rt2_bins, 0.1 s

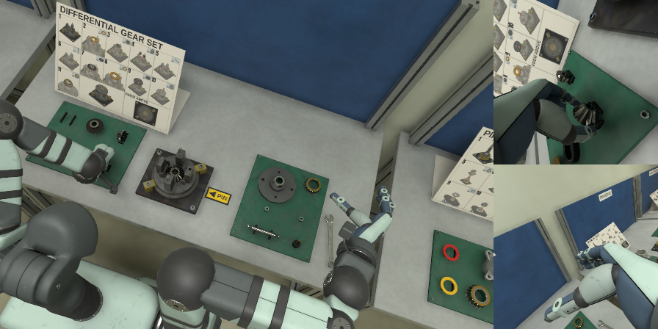R 384 -426 1380, 83 44 -35, 47 -88 0, 81, tips 13 -10 103, 18 89 104, 3 90 105, -11 90 102. L 448 227 894, 0 30 -95, -100 3 1, 23, tips 12 -13 104, 13 -60 105, 6 -38 54, -8 -35 49. Base. Camera 33 -221 2039, 45 2 -89, 31 -94 13

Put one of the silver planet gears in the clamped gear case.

0 128 128 128 128 128 128 0 128 128 128 128 128 128 128 128 128 128 128 128 128 128 129 128 128 128 231 128 128 128 128 128 128 128 128 128 128 128 128 128 128 128
